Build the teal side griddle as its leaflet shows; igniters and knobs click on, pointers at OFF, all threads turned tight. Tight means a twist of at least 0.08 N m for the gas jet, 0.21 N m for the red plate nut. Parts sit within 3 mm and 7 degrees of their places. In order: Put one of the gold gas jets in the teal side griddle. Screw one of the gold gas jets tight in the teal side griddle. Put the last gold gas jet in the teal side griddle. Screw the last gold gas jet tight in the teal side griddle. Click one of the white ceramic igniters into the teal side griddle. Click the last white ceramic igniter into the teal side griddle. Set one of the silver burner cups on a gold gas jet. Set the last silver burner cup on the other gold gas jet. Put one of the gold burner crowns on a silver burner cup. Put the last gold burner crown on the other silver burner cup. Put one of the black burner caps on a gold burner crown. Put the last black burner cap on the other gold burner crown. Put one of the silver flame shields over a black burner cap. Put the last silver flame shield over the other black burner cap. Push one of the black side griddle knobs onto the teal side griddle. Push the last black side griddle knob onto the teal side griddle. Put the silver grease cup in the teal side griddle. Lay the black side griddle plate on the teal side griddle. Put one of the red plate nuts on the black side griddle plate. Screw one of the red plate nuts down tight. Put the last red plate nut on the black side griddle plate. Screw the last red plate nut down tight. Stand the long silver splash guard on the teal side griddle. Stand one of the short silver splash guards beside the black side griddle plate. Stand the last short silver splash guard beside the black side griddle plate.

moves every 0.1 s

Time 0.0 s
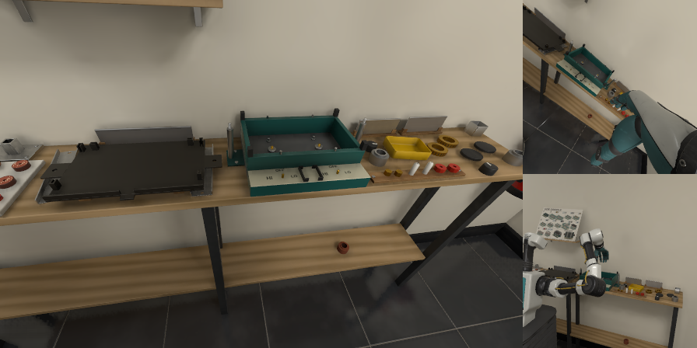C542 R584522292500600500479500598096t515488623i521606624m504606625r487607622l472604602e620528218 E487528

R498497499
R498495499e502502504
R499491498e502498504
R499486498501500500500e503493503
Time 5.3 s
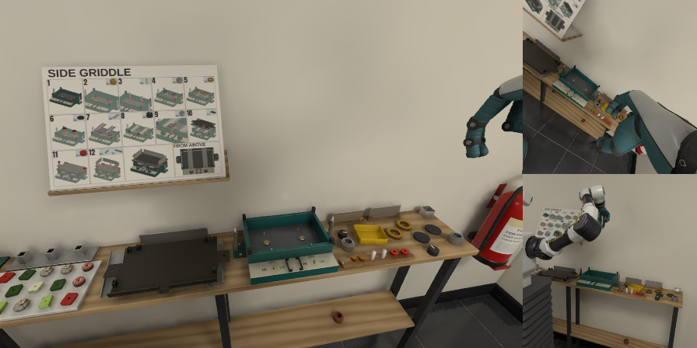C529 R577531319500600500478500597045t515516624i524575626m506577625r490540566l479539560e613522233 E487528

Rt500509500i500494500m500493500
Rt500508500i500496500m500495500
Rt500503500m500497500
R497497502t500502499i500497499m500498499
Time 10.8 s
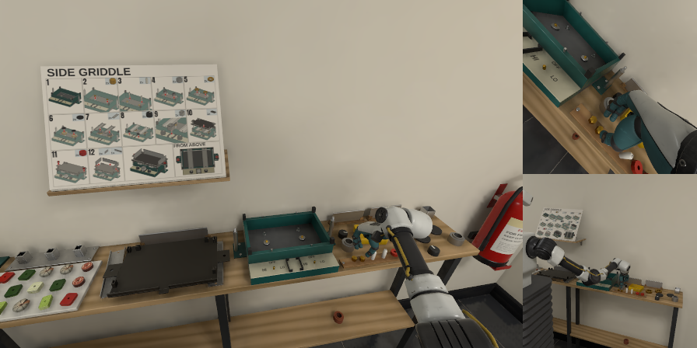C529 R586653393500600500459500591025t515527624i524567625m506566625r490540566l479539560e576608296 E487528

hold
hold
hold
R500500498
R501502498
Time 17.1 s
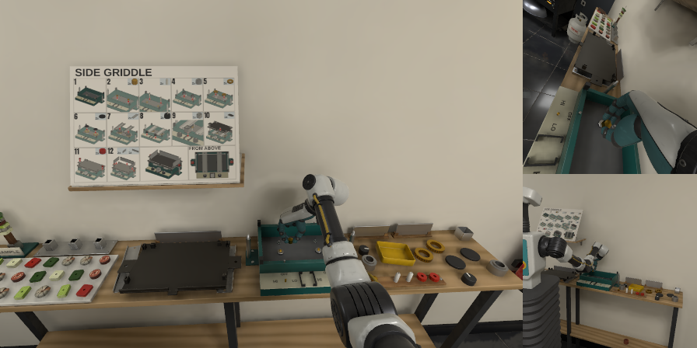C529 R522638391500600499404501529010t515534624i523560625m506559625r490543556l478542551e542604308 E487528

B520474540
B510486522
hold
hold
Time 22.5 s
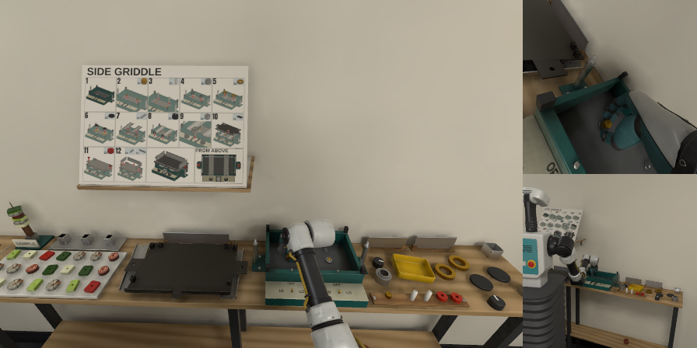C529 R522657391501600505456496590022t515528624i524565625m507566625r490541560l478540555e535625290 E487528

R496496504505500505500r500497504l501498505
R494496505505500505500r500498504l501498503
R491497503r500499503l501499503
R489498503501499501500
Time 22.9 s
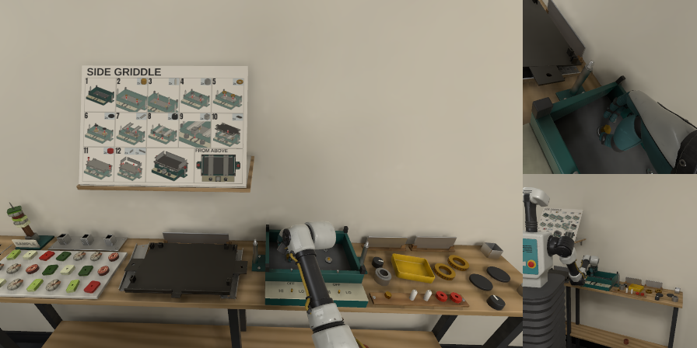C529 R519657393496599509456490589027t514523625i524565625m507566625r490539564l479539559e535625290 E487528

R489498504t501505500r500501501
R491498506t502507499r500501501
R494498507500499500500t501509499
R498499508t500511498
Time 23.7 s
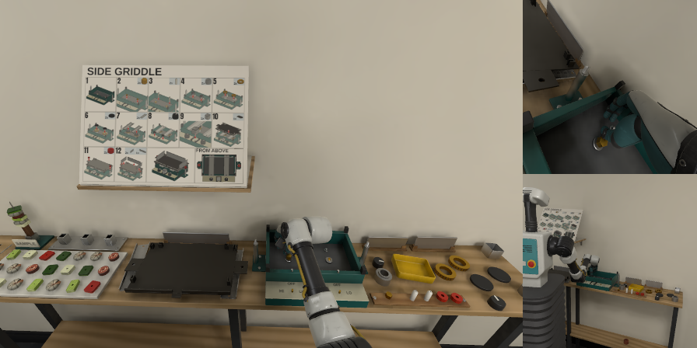C529 R518656398495599509453490588015t516535623i524565625m507566625r490540565l479539559e535621294 E487528

R508498499t497496500
R507499496500499500500t497494501
R505499493t498493501
R504499491500499500500t499491502
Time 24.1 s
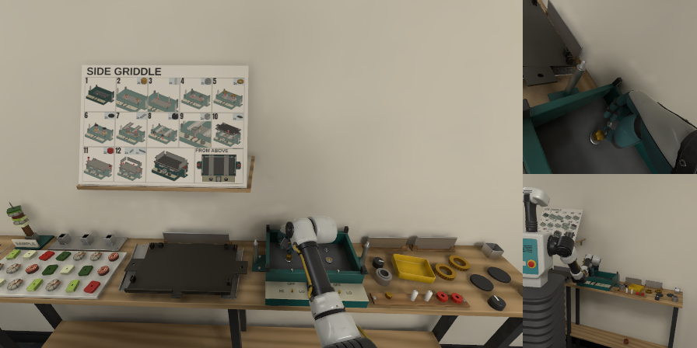C529 R521656397495599509453489587014t513536622i524565625m507566625r490540565l479539559e537622294 E487528

R502499489500499499500t500489502
R499500488500498499500t502487503
R495501488t503485503
R491501490t506486503
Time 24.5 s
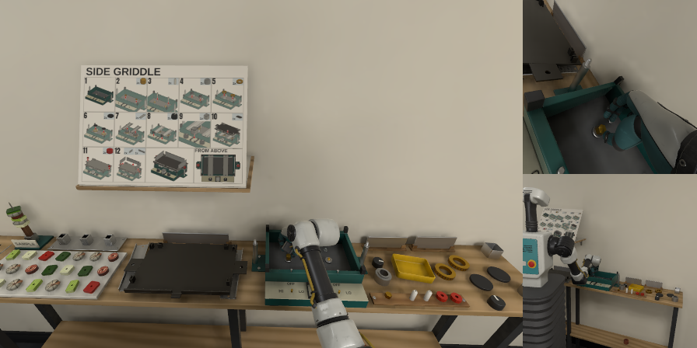C529 R521656394496599510451489586025t509525624i524565625m507566625r490540565l479539559e538624291 E487528

R488501493499499501500t508491502
R489499498t507498500
R491498502500499500500t502504499
R493498504500499500500t499507499
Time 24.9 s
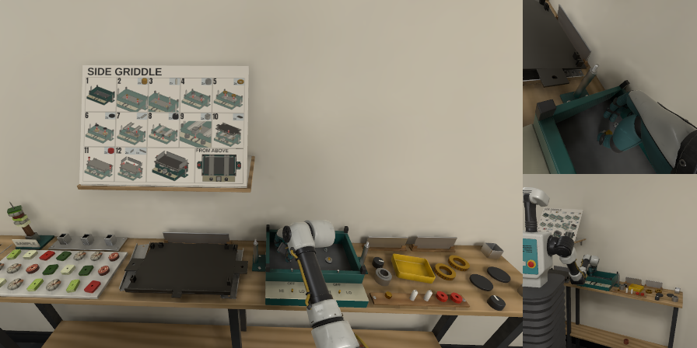C529 R517657394495599509450490586029t517522625i524565625m507566625r490540565l479539559e536624291 E487528

R495498505t498507499
R497498507500499500500t497507499
R500498508t497508499
R503497508501499500500t496508499
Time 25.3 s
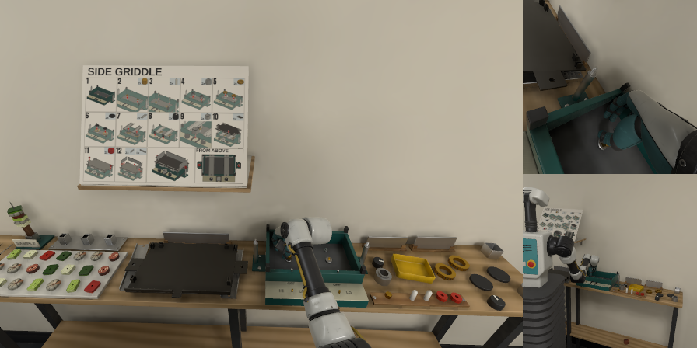C529 R516657397494600508449490585023t519528625i524565625m507566625r490540565l479539559e535622294 E487528

R507497507501499500500t495506499
R509498504t493502499
R510499500500498499500
R509499496t495496501
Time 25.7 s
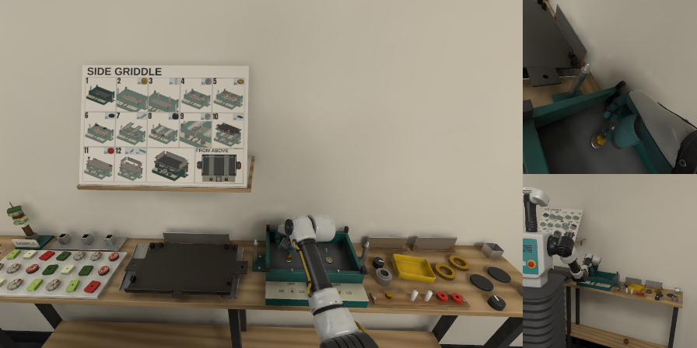C529 R519657398494599509447490584015t514535623i524565625m507566625r490540565l479539559e537620295 E487528

R508499493t496494501
R505499491500499500500t498492502
R503500490t500490502
R499500489500499500500t502489502
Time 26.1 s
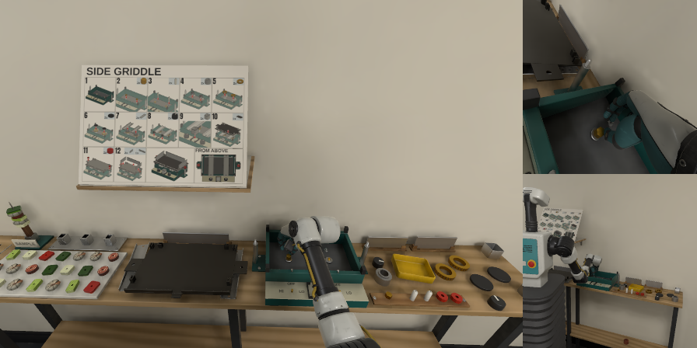C529 R521656396494599509446489584017t510533623i524565625m507566625r490540565l479539559e539622294 E487528

R496500488500499500500t503488502
R493500490t506489502
R490499493500499500500t509493502
R489499497500499500500t509498501
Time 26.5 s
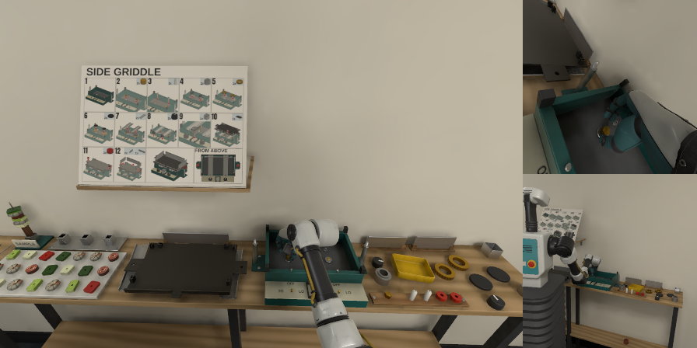C529 R519656393495599509445489583031t514520625i524565625m507566625r490540565l479539559e538624292 E487528

R489499500500498500500t506503500
R492499503t503505500
R495498505t500506499
R498498507500499500500t499506499
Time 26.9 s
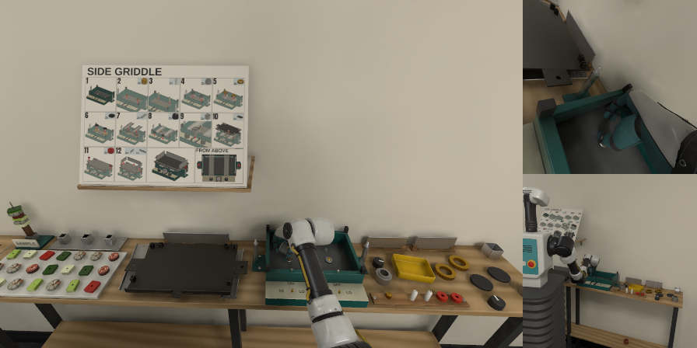C529 R516657395494599509444490582026t519525625i524565625m507566625r490540565l479539559e536623293 E487528

R500498507t497505499
R503498506500499500500t496504499
R506498506t494503499
R508498504500499500500
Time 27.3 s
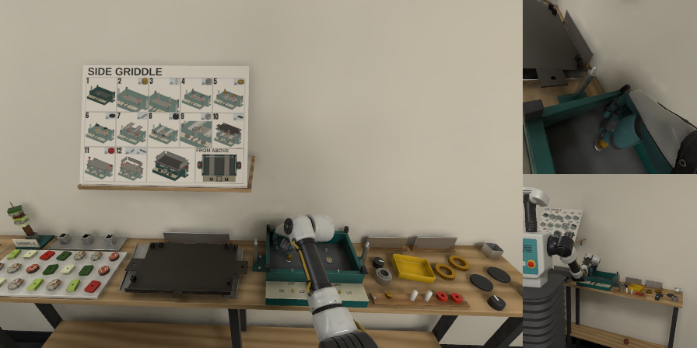C529 R517657398494599508443490581019t519531624i524565625m507566625r490540565l479539559e536620296 E487528

R510499501t492499500
R510499497500499500500t493497501
R509500494500498499500t494495501
R506500491t496492502
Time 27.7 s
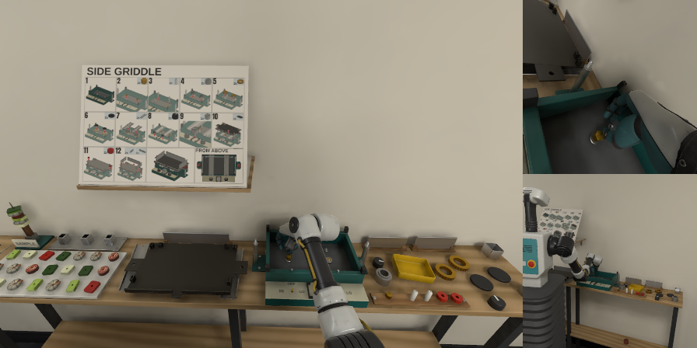C529 R520656397494599508441490580016t512535623i524565625m507566625r490540565l479539559e539620296 E487528

R503500489t498491502
R500500488500499500500t501489502
R497500489t503490502
R494500490500499500500t506491502
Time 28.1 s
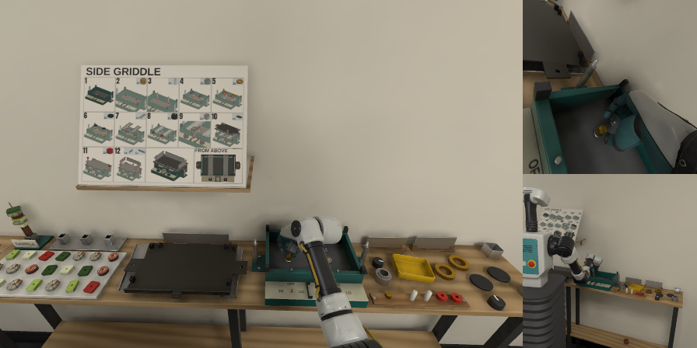C529 R520656394494599509440489580025t508525624i524565625m507566625r490540565l479539559e540622293 E487528

R491500492500499500500t508495501
R489500495t509499501
R489499499500499500500t508503500
R491498503500499500500t504505500
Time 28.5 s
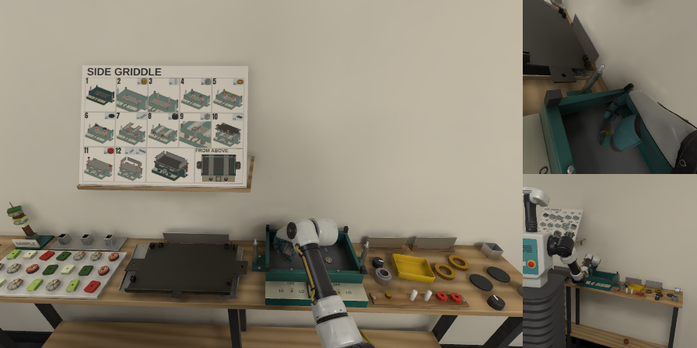C529 R517657393494599509439489579029t518521625i524565625m507566625r490540565l479539559e538623293 E487528

R494498505500499500500t502506499
R497499506500499500500t500506499
R500498507500499500500t498505499
R502498507500499500500t497504499
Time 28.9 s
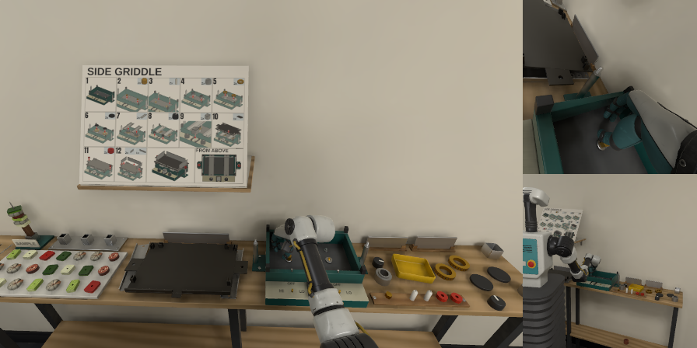C529 R516657396493599508438490578023t521527625i524565625m507566625r490540565l479539559e537621295 E487528

R505498506500499500500t495503499
R507498504t494502499
R509498501500499500500t493500500
R509499498500498500500t493497501
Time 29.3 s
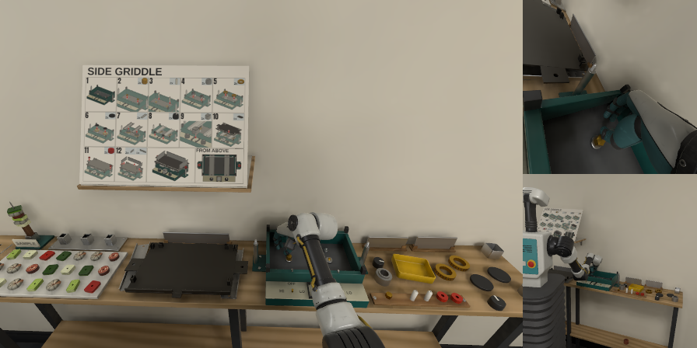C529 R518657398493599508437489577016t517534623i524565625m507566625r490540565l479539559e538619297 E487528

R509500495t494495501
R507500494500499499500t495492501
Rt497491502
Rt499489502
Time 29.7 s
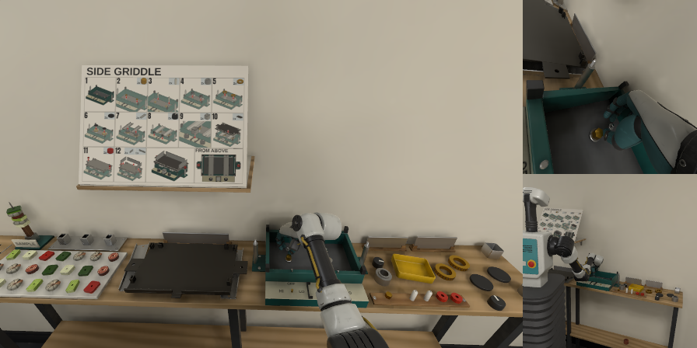C529 R520656397493599508436490576019t511532623i524565625m507566625r490540565l479539559e540619297 E487528

Rt501490502
Rt502491502
R499500496t504493501
R500500494t505495501
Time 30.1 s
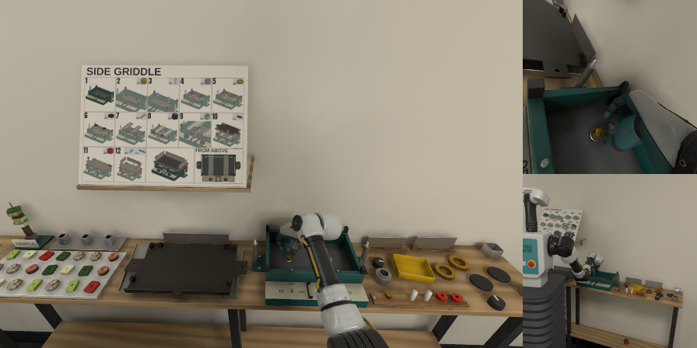C529 R520657397494599508436490576025t510525624i524565625m507566625r490540565l479539559e540619297 E487528

R500500491500499500500t506497501
R498500489t506498501
R495499489t507500501
R492499491500499500500t507502500
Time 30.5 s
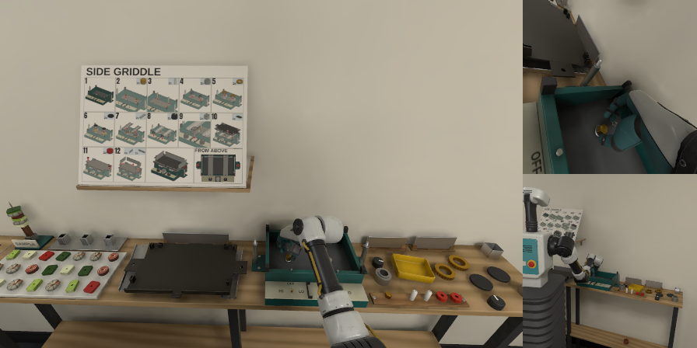C529 R520657394494599508436490576030t515521626i524565625m507566625r490540565l479539559e540622294 E487528

R490499494t506504499
R489499497500499501500t503506499
R490499500500499501500t501507499
R492498503500499500500t499507499
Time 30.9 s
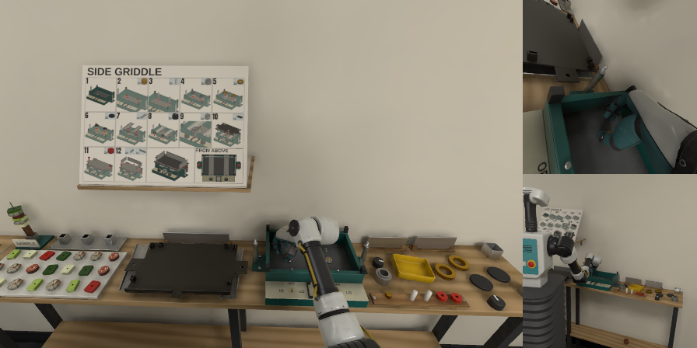C529 R517657393493599508434489575025t519526625i524565625m507566625r490540565l479539559e539622294 E487528

R495498505t498505499
R497498506500499500500t497504499
R500498507t496502499
R503499506500498500500t496501500
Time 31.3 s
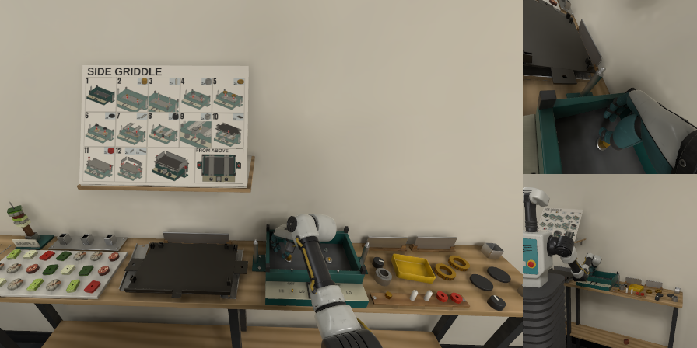C529 R516657396493599508434489574020t519531624i524565625m507566625r490540565l479539559e538620297 E487528

R505498506t495500500
R507499503t495498500
R509499500500499499500t495496501
R509499497t495495501
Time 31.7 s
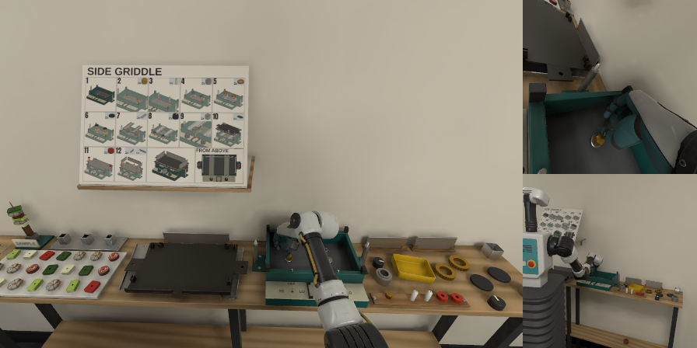C529 R518657397493599508432490573016t515534623i524565625m507566625r490540565l479539559e539618298 E487528

R508499494500499500500t496492501
R506500491500499500500t497491502
R504500489t499489502
R501500488499498500500t502488502
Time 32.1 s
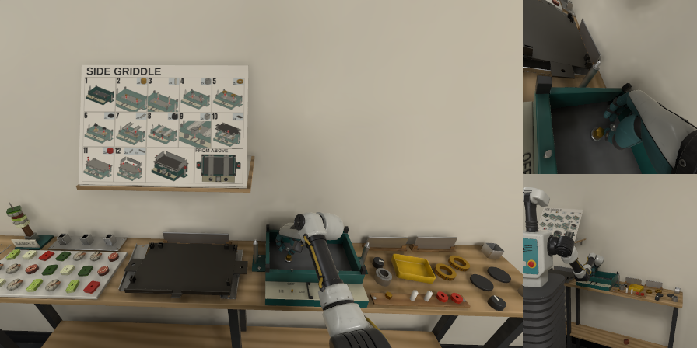C529 R520656395493599508431489572016t509535622i524565625m507566625r490540565l479539559e541619297 E487528

R498501488t505487503
R495501488499499500500t507485503
R492502488499499500500t510484504
R490503490t513483504
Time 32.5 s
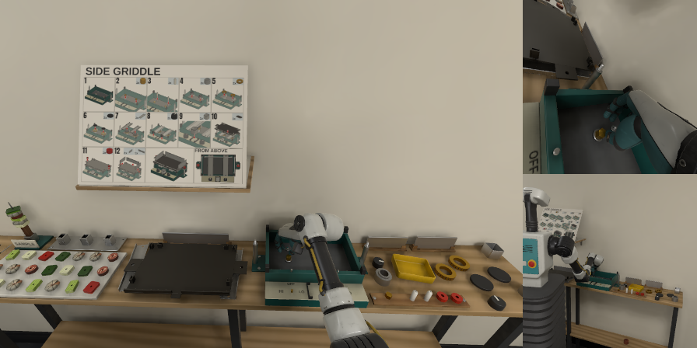C529 R519655394493599509430488570018t504532622i524565625m507566625r490540565l479539559e541621295 E487528

R489505493498499500500t516483504
R488506495t520484503
R488506497t523486503
R490506499498499501500t526489502
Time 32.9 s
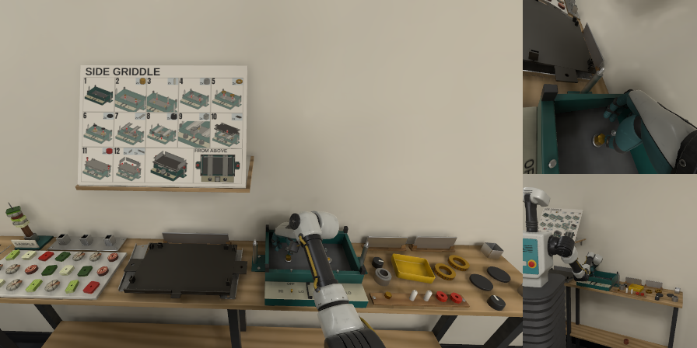C529 R516655395494599509429489569028t503522624i524565625m507566625r490540565l479539559e538619296 E487528

R492507501t529492502
R496507502t530497501
R499508502498500502500t529501500
R502508500498500502500t527505499
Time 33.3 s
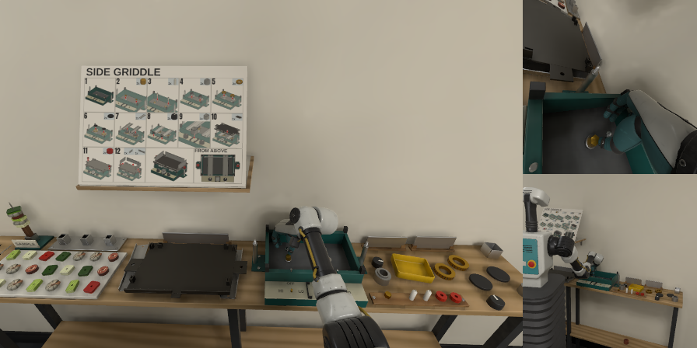C529 R517655399494599509427490568034t514516625i524565625m507566625r490540565l479539559e538616301 E487528

R504509497498500502500t524508498
R505509494498500502500t520509498
R506508490t517510498
R505508486499500502500t514508498
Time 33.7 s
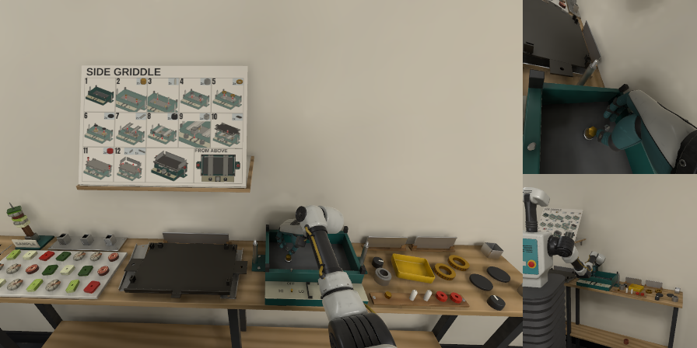C529 R521655398494600508427490567023t523528624i524565625m507566625r490540565l479539559e540615301 E487528

R503507482t512505499
R498506479499499502500t511501500
R494505477498499501500t509494501i500503500m500502500r500500501
R492505482495499497500t509491501
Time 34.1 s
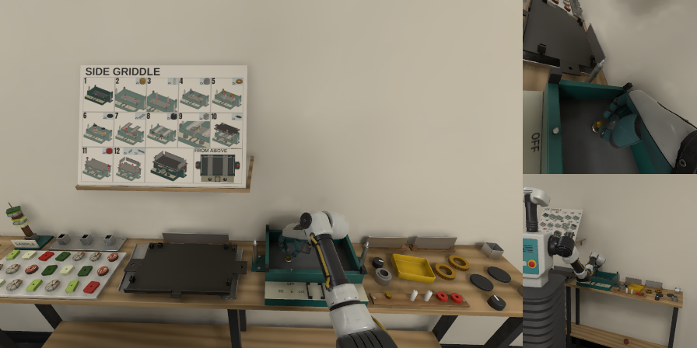C529 R522656392493600507426490566021t525531624i524567625m507567625r490540566l479539559e543619296 E487528

R493506488492500493500t508490501i500502500
R497500498494500493500t493495501
R500499499t487499501
R501499499t489501500
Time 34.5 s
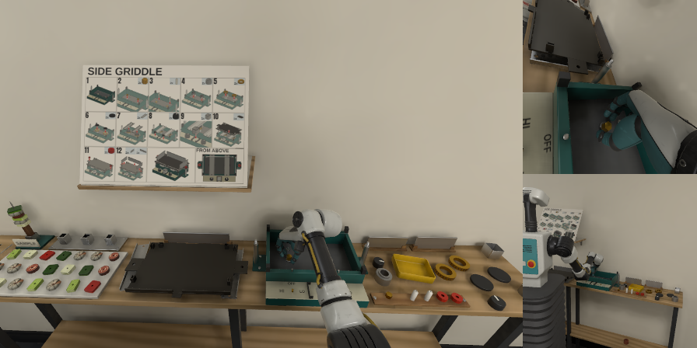C529 R522658391500600500425500567028t519525625i524568625m507568625r490540566l479539559e540618298 E487528

Rt494501500
hold
Rt499500500
hold
hold
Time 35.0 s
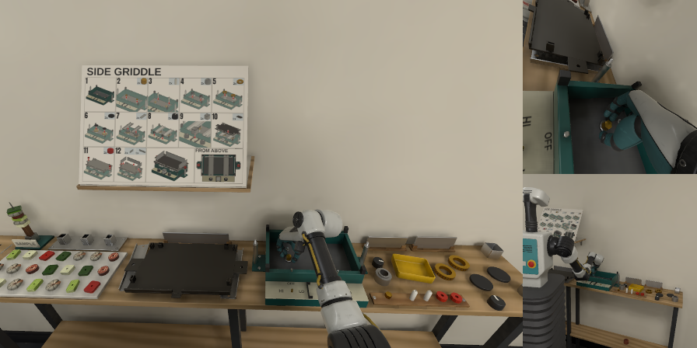C529 R522658391500600500425500567027t516526625i524568625m507568625r490540566l479539559e540618298 E487528

hold
hold
R500499499
hold
hold
R499498499
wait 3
Rt499506500i500495500m500495500
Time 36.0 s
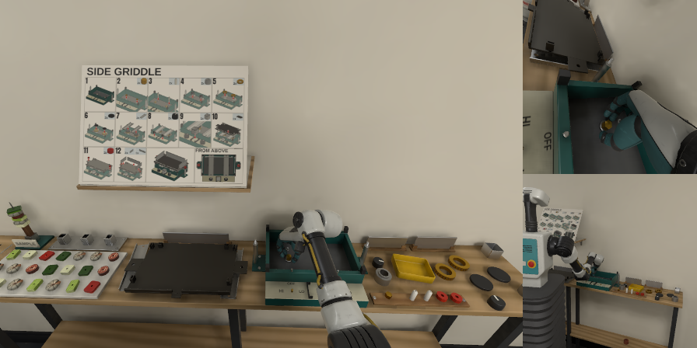C529 R522658391500600500425500567027t515526625i524568625m507567625r490540566l479539559e540618298 E487528

hold
Rt500506500i500495500m500494500
Rt500506500i500495500m500494500
Rt500505500i500495500m500494500
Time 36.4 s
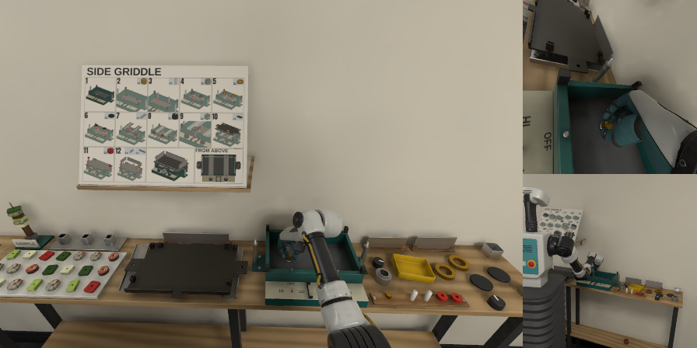C529 R522658391500600500425500567013t515533625i524561626m507561626r490540566l479539559e540618298 E487528

Rt500500499i500494500m499499500
Rt500500499i500494500m499500499
Ri500494500
Rt501511497i499497498m500493497r500500499
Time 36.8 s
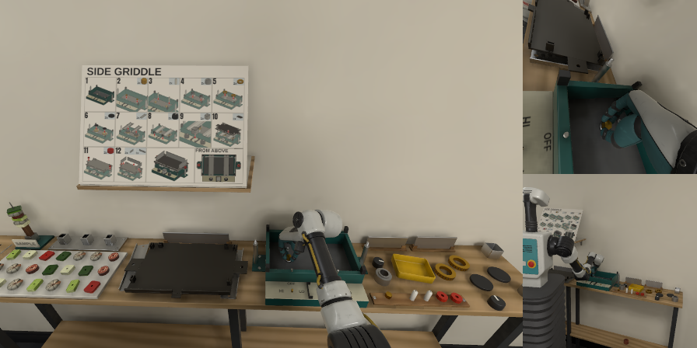C529 R521658391500600500425500567012t515532625i524556626m506561626r490540566l479539559e540618298 E487528

Rt502519494i498494496m500489496r500500497l500500498
Rl501500497
Rt502519494i498492497m499490496r500500497
R499498499500509500500r500500497l501501497
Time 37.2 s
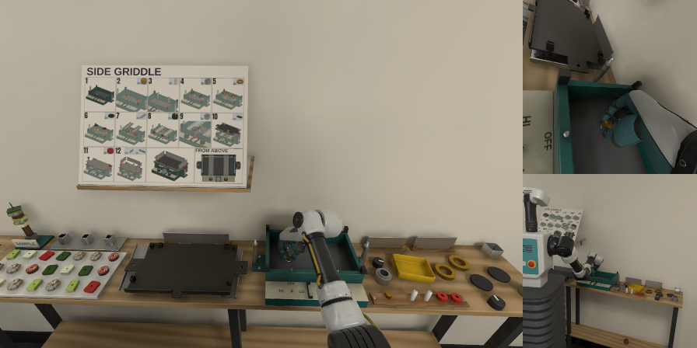C529 R522658391500600500426500567009t515535624i524556625m506560626r490540563l479539556e540618298 E487528

R499498499500526500500m499489496r500500497
R499498499500541500500r500500497l500500498
R500498499501547500500t504521492i498491496m500488494r500500497l500500498
R500498500501539499500t506523491i498490496m500486493l500500498
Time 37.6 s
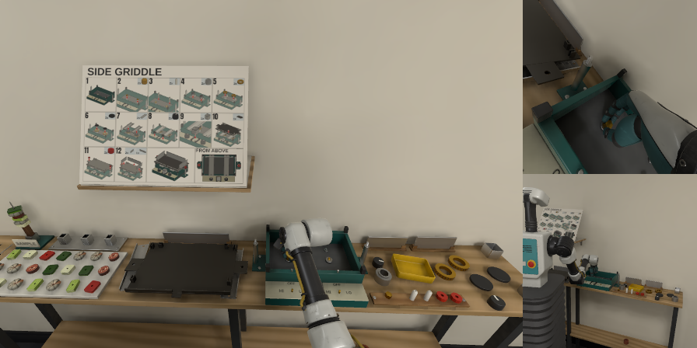C529 R521658391499600500470500595008t511535624i523555624m506561626r491540559l479539553e534624291 E487528

R500499500501522499500t508525490i498490496m500484492r499501498l500501498
R501499500500508499500
R502498500500502500500t509525490i498493497r500501499l500501499
hold
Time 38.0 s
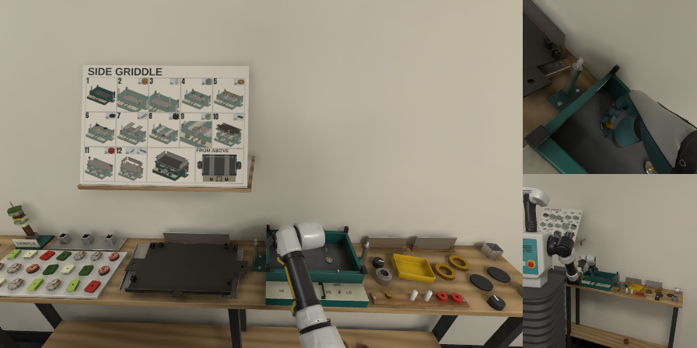C529 R521658391500600500483500599007t511535624i523553624m508561626r490541557l479541552e530625289 E487528

Rt510526490r500501499l500501499
R501498500500501499500
R501499500500508499500
R501499499500517500500t511526490m497483492r500501499
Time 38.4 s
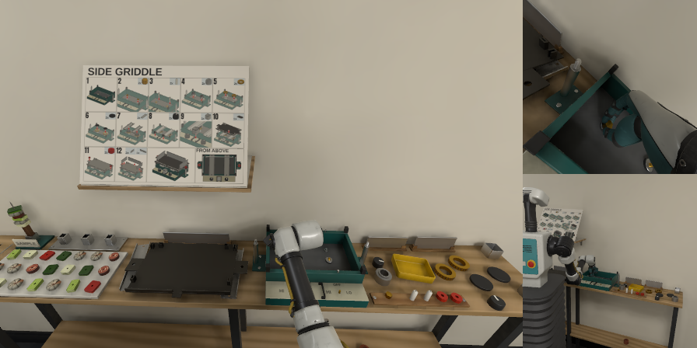C529 R521658391500600500490500599007t511535624i523553624m508561626r490542556l478541551e529625289 E487528

R501498499500515500500
hold
hold
hold
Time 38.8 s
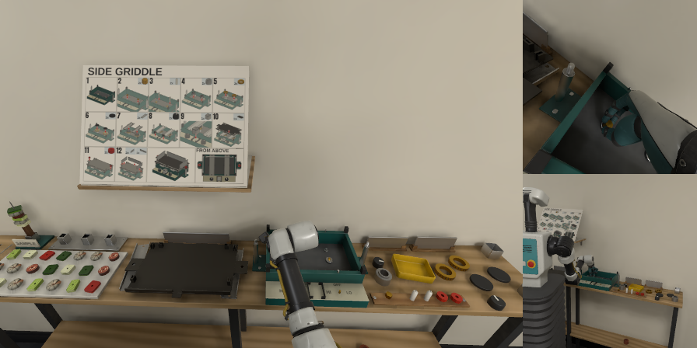C529 R521658391499600500500500600005t517537624i523553624m504561626r490542556l478541551e527625288 E487528

R500498499500500500500
Rt502522490i498492496m501482491r499501500
Rt497517492i499493497m501481490
Rt494513494i499491496m500486493
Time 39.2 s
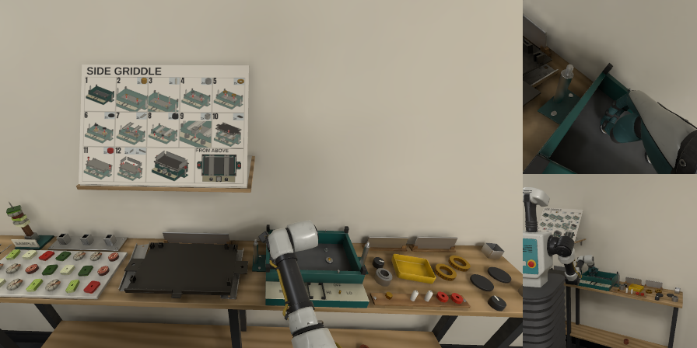C529 R521658391499600501500499600000t525547620i523554624m507558625r490543556l478541551e527625288 E487528

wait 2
Ri497489496
Rt494512493i497489496
Rt494508495i498492497m501489494r500500501l500500501
Rt492495500i500501499m501497497r501498503
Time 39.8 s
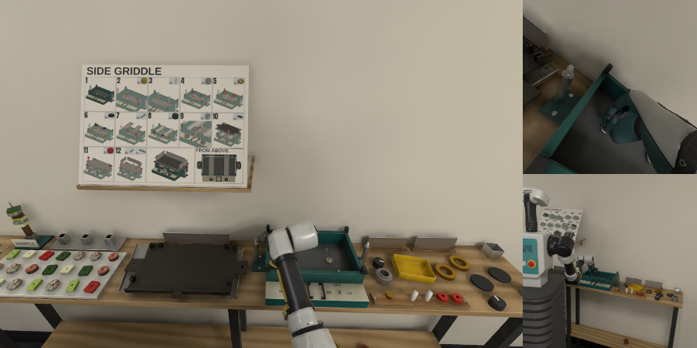C529 R521658391499600501500499600000t524548620i523556625m505559626r490543556l478542551e527625288 E487528

Rt491481503i500510501m501506499r500497508l501498505
Rt491477504i500512501m501508500r500499505l501498507
Rt489475505m501507500r500500503
Ri500503500r500500502l500499504
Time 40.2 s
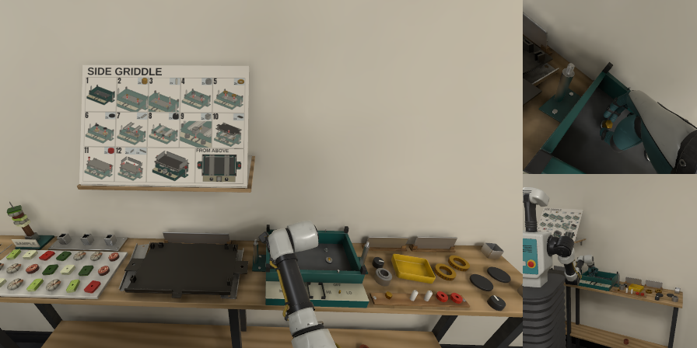C529 R521658391499600500500500600025t516527623i523568626m506566625r490541563l479539558e527625288 E487528

Rt499497501m500501500r500500502l500500502
Rt501503500r500500502
Rm500499500r500500502
Rt501503500i500499500
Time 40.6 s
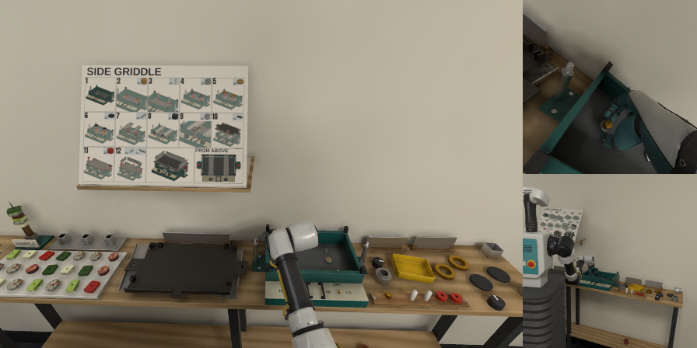C529 R521658391499600500500500600028t514525624i523568626m506567625r490541565l478539560e527625288 E487528

hold
hold
hold
R505485497500500499500
R512472494
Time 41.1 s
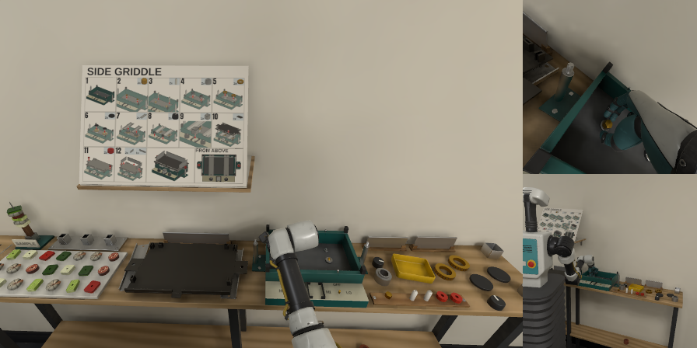C529 R522656390500600500500500600025t515526624i523567626m506567625r490541566l478539560e527625288 E487528

R526467486500501500500
R538472478499501500500
R546475473
R547476472499500500500
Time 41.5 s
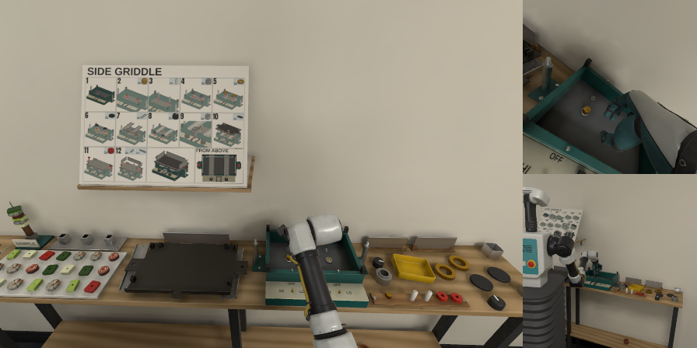C529 R536645383500600500501500600025t515526624i523567626m506567625r490541566l478539560e538628286 E487528

R547477472499499500500
R547477473499497500500
R546478474499493500500
R544480475500489500500
